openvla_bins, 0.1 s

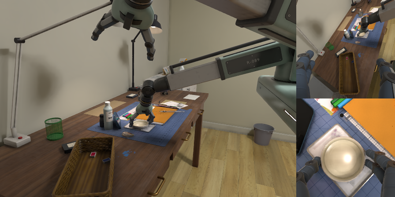R -38 133 1118, -17 74 65, 90 -15 41, 92, tips 0 -61 145, 12 50 147, -12 47 147. L -61 -140 524, -27 37 89, 92 37 13, 126, tips 0 75 145, 12 -74 147, -12 -74 147. Camera 462, 1 -96 -27

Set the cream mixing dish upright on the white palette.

128 119 125 128 128 128 247 128 128 128 128 130 128 128 130 128 128 128 128 128 128 128 255 128 128 128 128 128 128 128 128 128
